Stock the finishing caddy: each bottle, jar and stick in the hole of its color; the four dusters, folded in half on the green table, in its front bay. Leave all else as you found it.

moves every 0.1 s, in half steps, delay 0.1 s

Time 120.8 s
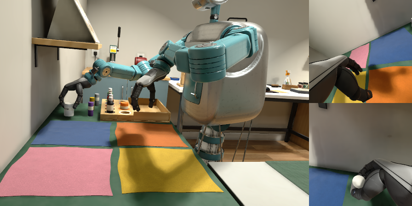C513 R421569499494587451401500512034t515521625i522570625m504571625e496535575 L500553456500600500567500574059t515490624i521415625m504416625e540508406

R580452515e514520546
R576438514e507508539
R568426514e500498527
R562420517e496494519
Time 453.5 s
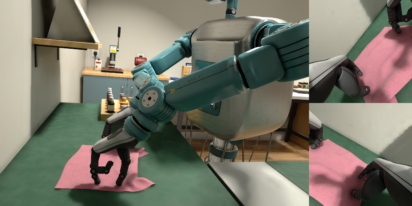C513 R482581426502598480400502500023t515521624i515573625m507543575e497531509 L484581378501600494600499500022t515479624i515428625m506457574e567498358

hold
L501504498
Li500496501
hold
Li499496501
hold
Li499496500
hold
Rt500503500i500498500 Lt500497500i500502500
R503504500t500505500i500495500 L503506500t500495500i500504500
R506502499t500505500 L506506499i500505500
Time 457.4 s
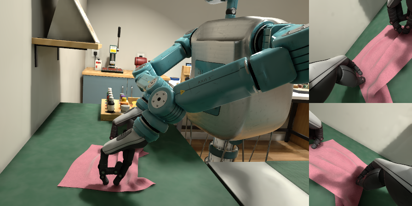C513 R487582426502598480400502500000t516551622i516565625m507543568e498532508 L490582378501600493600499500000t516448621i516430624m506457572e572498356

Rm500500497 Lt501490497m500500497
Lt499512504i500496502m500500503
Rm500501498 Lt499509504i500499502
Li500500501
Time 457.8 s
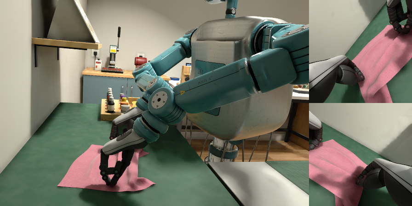C513 R487582426502598480400502500000t516550622i516565625m507544564e498532508 L490582378501600493600499500000t516448622i516434624m506456572e572498356

Li499502501
R500500500m500501499 L500500500i500503501
hold
Li501506500
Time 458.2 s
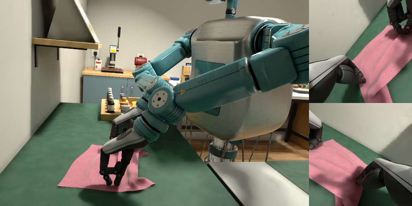C513 R487582426502598480400502500000t516551622i516565625m507545563e498532508 L490581378501600493600499500000t515453625i515435626m506456574e572498356

Li501507500
Li501508499
Li501509499
L500498500i501508499
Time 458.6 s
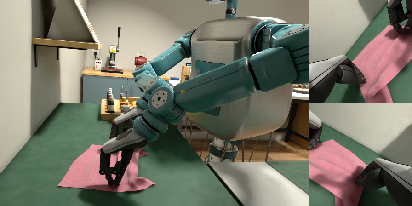C513 R487582426502598480400502500000t516550622i516565625m507545563e498532508 L490581378501600493600499500000t515454625i516440626m506456574e572498356

L500494500t500507500i500505499
L498490499t500509500i500502499
L496490499t499508500i500503499
L496494499499500502500t500507499i500496500
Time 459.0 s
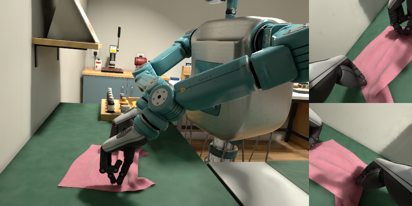C513 R487582426502598480400502500000t516550622i516565625m507545563e498532508 L490580378501600493600499500000t515460625i516445626m506456574e572497356

L494498501t500502499i500497500
Lt500505499i499493500
L496500499502500501500t500502500i499497500
L496500499t500506500i499494500
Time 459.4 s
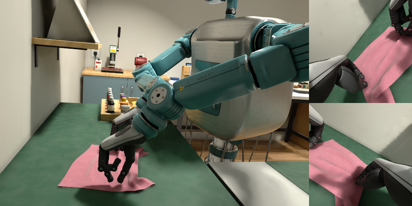C513 R487582426502598480400502500000t516550622i516565625m507545563e498532508 L489579378500600493600500500002t515466624i516440625m506456574e572497356

L494500501499500502500t500504500i499497500
L496500502499500502500t500506500i500494500
L496500502t500503500i500497500
L497498500t500505500i500494500
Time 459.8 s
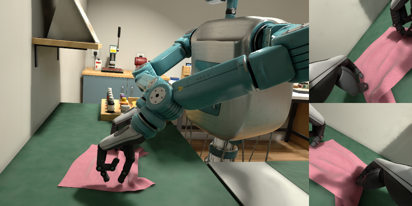C513 R487582426502598480400502500000t516550622i516565625m507545563e498532508 L488579378499600493600501500010t515471624i515435625m506456574e571497356

L497498500500500503500i500497500
L496500499t501506500i500494500
L496502499t501503500i500497500
L494500501t500505500i499495500
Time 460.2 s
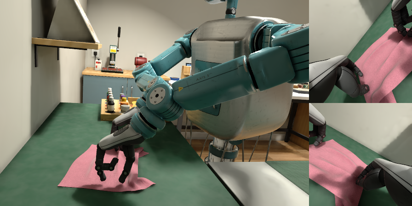C513 R487582426502598480400502500000t516550622i516565625m507545563e498532508 L487579378498600493600502500018t515477624i515430625m506456574e571498356

L496502502i500497500
L497506500499500502500t500504500i500496500
L498510499i500498500
L500512500
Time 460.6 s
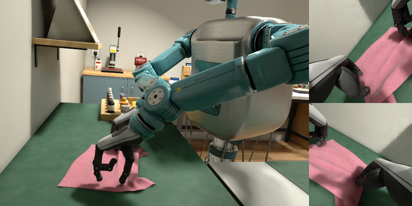C513 R487582426502598480400502500000t516550622i516565625m507545563e498532508 L486580379498600493600502500025t515481624i515425625m506456574e571498356

L500510500
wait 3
L500502500
hold
L500504500
hold
Lt500500501
hold
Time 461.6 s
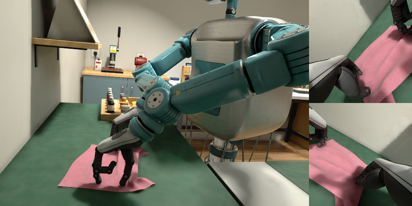C513 R487582426502598480400502500000t516550622i516565625m507545563e498532508 L486581379498600493600502500026t515482624i515425625m506456574e570499357

L501506498
L501506498
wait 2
Lt500495500i500504500
L503504500t500489500i500509500
L506504499t500496499i500502500
L506504499t501489498i501507499m500500499
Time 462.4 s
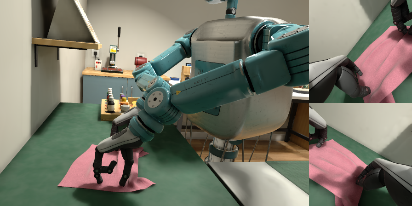C513 R487582426502598480400502500000t516550622i516565625m507545563e498532508 L486581379498600493600502500022t515480625i515429625m506456574e570499357

L506504499500500503500t502482496i502514497m500500497
L506502499t502477494i502519494
L506502499i502515495m500500497
L506500499t500490497i501508497m500500497
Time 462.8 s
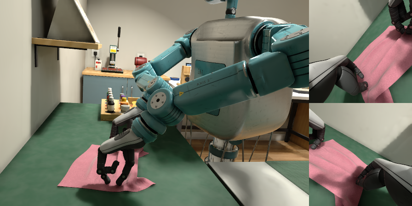C513 R487582426502598480400502500000t516550622i516565625m507545563e498532508 L488582379497600493600503500000t516463622i517443622m506456571e572500356

L506500499t499513504i498487504m500501500
L504502501t499510504i498489504m500500504
L504504501500500503500t499503502i499497502m500500503
Lt501494498i501508498m500499498
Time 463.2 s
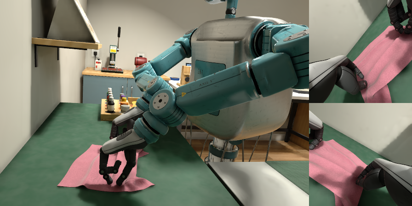C513 R487582426502598480400502500000t516550622i516565625m507545563e498532508 L488582379497600493600503500003t516466623i516438624m507457571e573500356

L504504498500500500500t500505501i500499501m500500502
Lt500507502i499495502m500500502
Lt499509503
L500500500t499509502m500500501
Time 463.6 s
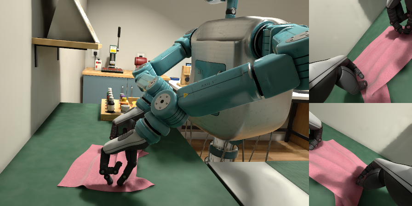C513 R487582426502598480400502500000t516550622i516565625m507545563e498532508 L489582379496600493600504500001t516465623i516439625m507457573e574500355

L501500498t499509502
L501498498t500510501i500498500
L500498500500500497500t500508501
L497498500t500506500i500498500
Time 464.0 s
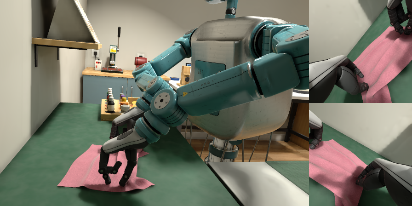C513 R487582426502598480400502500000t516550622i516565625m507545563e498532508 L489581379496600493600504500010t515472625i515436626m507457574e574500355

Lt500502500i500498500
L497498500500500497500t500499499i499497499
L497498500t500497500
L497498500t500499499i500497500
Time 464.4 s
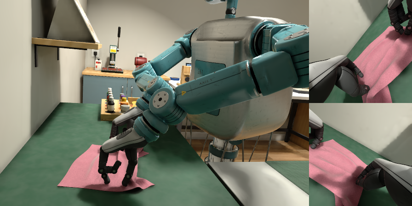C513 R487582426502598480400502500000t516550622i516565625m507545563e498532508 L489581379498600493600502500016t515477625i515434625m507457574e573499356

L497498500
L497498500500500497500t500502500i500497501
L497500500i500498500
L497502500
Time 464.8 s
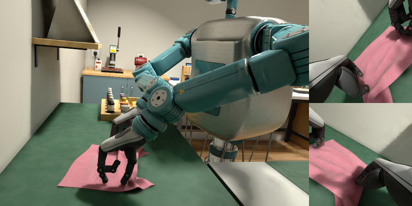C513 R487582426502598480400502500000t516550622i516565625m507545563e498532508 L488581379499600493600501500017t515476624i515431625m507457574e572499356

L497506500
L500508500501500498500
L500506500
hold
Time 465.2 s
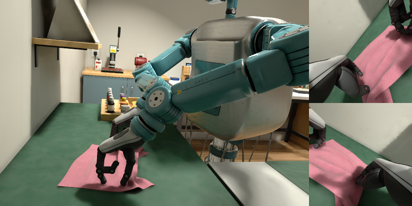C513 R487582426502598480400502500000t516550622i516565625m507545563e498532508 L488581379500600493600500500019t515477625i515430625m507457574e571499356

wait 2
L500504500
L500506500
L501508498t501499499
Li499499500
hold
Li499498501
Li500500501
Lt500495500i501504500m500500498
Li501504499m500500497
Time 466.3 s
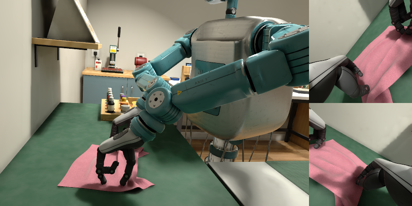C513 R487582426502598480400502500000t516550622i516565625m507545563e498532508 L487582379500600493600500500017t515476624i515431625m507457574e571499356

Lt500497500m500500497
Lm500500497
Lt500501500i500502500
Lt500499500i500504500m500500499
Lt500492498i501510498
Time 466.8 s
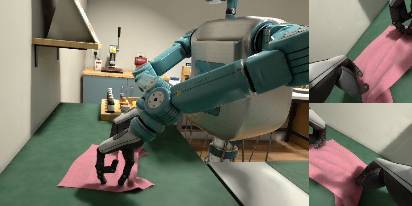C513 R487582426502598480400502500000t516550622i516565625m507545563e498532508 L487582379500600493600500500014t515473624i515431625m507456570e571499356

Lt501485496i502517495m500500498
Lt502484495i503519494m500500497
L503508500t501489497i502514496m500500497
Lt500493498m500500497
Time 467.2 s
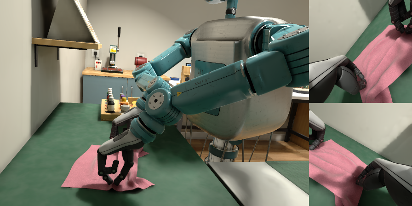C513 R487582426502598480400502500000t516550622i516565625m507545563e498532508 L488582379500600493600500500000t516460620i517445622m507456567e571499356

Li501508498m500500497
L500506500500500497500t500492497i501509497
Lt500492498i501508498m500499498
Lt500494499i501506498
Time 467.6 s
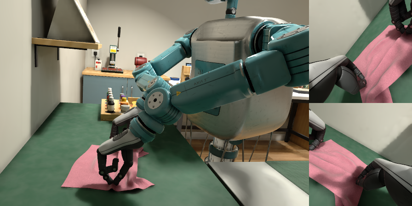C513 R487582426502598480400502500000t516550622i516565625m507545563e498532508 L487582379501600493600499500000t516460621i517446622m507456564e570499357

L503508500t500495499i501505499
Lt500497500i500502500
Lt500500501i500500501
Lt500502501i500498501
L500500500500500500500t499503501i499497501m500500502
Li499496501m500500504
L500498500i499497501m500500502
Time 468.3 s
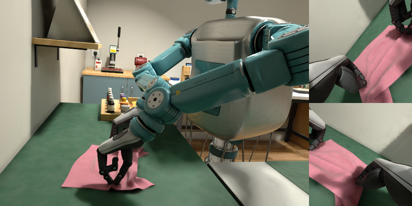C513 R487582426502598480400502500000t516550622i516565625m507545563e498532508 L488582379501600493600499500000t516461623i517446624m507456563e570499356

L500496500t500503501i500496501m499500502
L500494500t500506501i499493501m499500502
Lt500508501i499492501m500502505
Lt500505501i499495501m500502505
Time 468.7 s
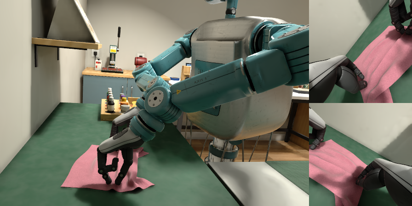C513 R487582426502598480400502500000t516550622i516565625m507545563e498532508 L488581379501600493600499500002t515465624i516441625m506456567e571499356

Lt500504500i500496500m500501504
L498500499t500503500i500497500
L498500499500500503500m500500502
Lt500503500i499498500m500499502
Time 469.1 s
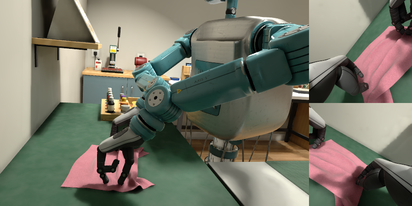C513 R487582426502598480400502500000t516550622i516565625m507545563e498532508 L487581379501600493600499500010t515471624i516435625m506457572e571498356

hold
Lt500503500i500498500
hold
Lt500502500i500498500
L499500502
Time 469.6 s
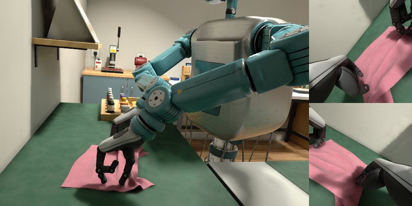C513 R487582426502598480400502500000t516550622i516565625m507545563e498532508 L487581379499600493600501500016t515475624i515432625m506456574e571499356

Lt500502500i500498500
hold
L500502500t500503500i500497500
L500504500500500503500
L500504500
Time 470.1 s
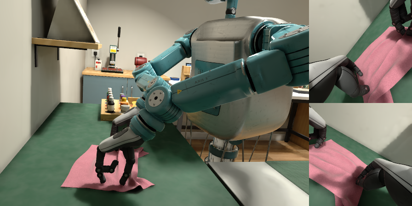C513 R487582426502598480400502500000t516550622i516565625m507545563e498532508 L487581379499600493600501500019t515477624i515429625m506456574e571499356

L500506500
L500508500
L500508500
Lt501499500
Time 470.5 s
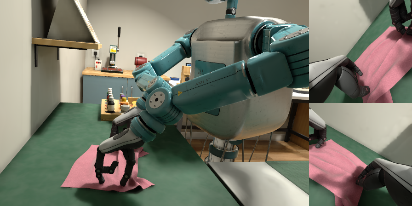C513 R487582426502598480400502500000t516550622i516565625m507545563e498532508 L487581379498600493600502500022t514479624i515428625m506456574e571500356

hold
hold
hold
L501510498
Lt502498501
hold
hold
Lt502498500
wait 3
Lt502498500
hold
hold
Lt501496500i500503500
L501510498500500500500t501493499i500505499
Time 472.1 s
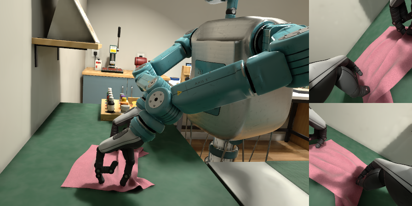C513 R487582426502598480400502500000t516550622i516565625m507545563e498532508 L487581379499600493600501500022t515479625i515428625m506456574e571500356

Lt501487497i501511498m500500497
L500510500500500500500t502483496i502513497
R498502499 L498508499500500500500t502485497i501509498m500500497
Lt501502501i499493502m500500502
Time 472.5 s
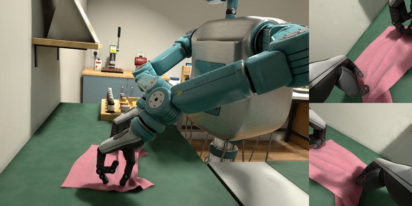C513 R487582426502598480400502500000t516550622i516565625m507545563e498532508 L487582379499600493600501500011t515474624i516438623m506456572e571499356

L500500500500500500500t500508502
R500500500 Lt500510502
Lt500508501i499494501m500500501
Li499495501
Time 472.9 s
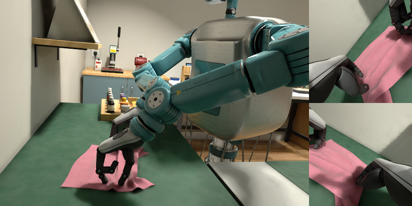C513 R487582426502598480400502500000t516550622i516565625m507545563e498532508 L487582379500600493600500500014t515475624i516434625m506456574e571499356

hold
hold
Li499496500
hold
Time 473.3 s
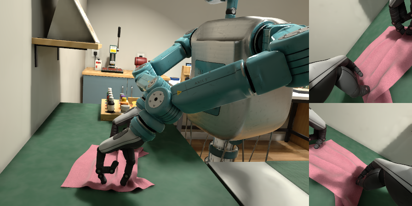C513 R487582426502598480400502500000t516550622i516565625m507545563e498532508 L487581379499600493600501500019t515478625i515431625m506456574e571499356

Lt500500501
L500506500
L501508498t500499500
L501510498i500502500
Lt500498500
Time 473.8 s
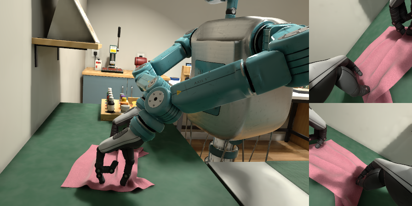C513 R487581426502598480400502500000t516550622i516565625m507545563e498532508 L487581379500600493600500500021t515478625i515428625m507456574e571499356

Li500503500
Lt501497500
Lt501496499i501503500
hold
Lt501495499
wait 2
Lt500495499
hold
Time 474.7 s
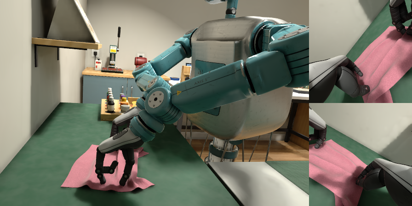C513 R487581426502598480400502500000t516550622i516565625m507545563e498532508 L487581379499600493600501500018t515477625i515430626m507457574e571499356

Li500502499
Lt500499500
Lt500502501
L503510500i500501500
Lt500503501
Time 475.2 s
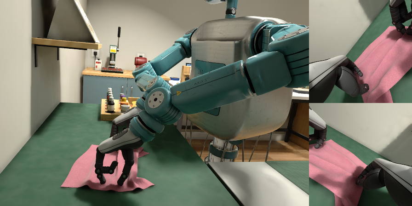C513 R487581426502598480400502500000t516550622i516565625m507545563e498532508 L487582379499600493600501500014t515473624i515432625m507457574e571500356

hold
Lt500504500
hold
Lt500505501
Li500499500
L504512498t500505501
Li499499501
Lt500506501
hold
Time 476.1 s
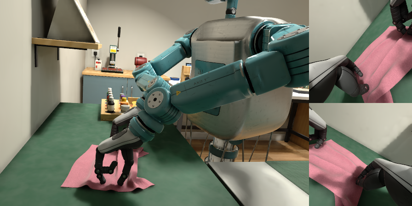C513 R487581426502598480400502500000t516550622i516565625m507545563e498532508 L487582379499600493600501500014t515474624i515432625m507457574e570500357

L506510499t500506501i499497500
hold
L504512498t500506501
hold
Lt500507501
Li500498501
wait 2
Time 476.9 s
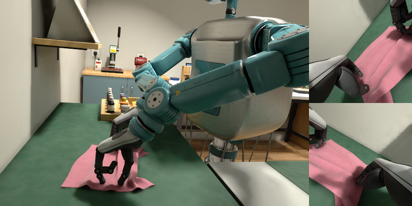C513 R487582426502598480400502500000t516550622i516565625m507545563e498532508 L486582379499600493600501500016t515475624i515432625m507456574e570500357

Li500497500
hold
Li500496500
L506510499
hold
Lt500507502
L504512498
Li500499501
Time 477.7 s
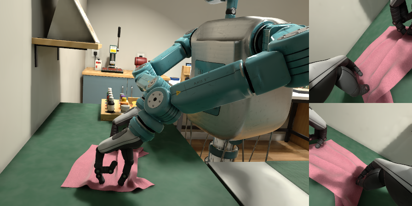C513 R487581426502598480400502500000t516550622i516565625m507545563e498532508 L487581379499600493600501500017t515475625i515429625m507456574e570500357

L506512499i500502500
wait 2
Lt500508500
Li500501500
hold
L506510499
hold
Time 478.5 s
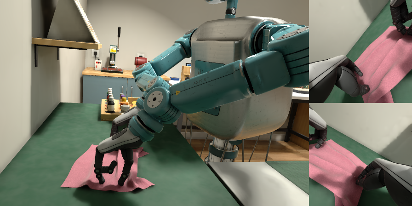C513 R487582426502598480400502500000t516550622i516565625m507545563e498532508 L486581379499600493600501500018t515476624i515430626m507456574e570500357

L506512499
hold
Lt500506501i500501500
hold
Lt500505501
hold
Lt500505500i500502499
hold
Lt500504500
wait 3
Li500500501
L504512498t500504501
hold
L506512499i499499500
Lt499503501
hold
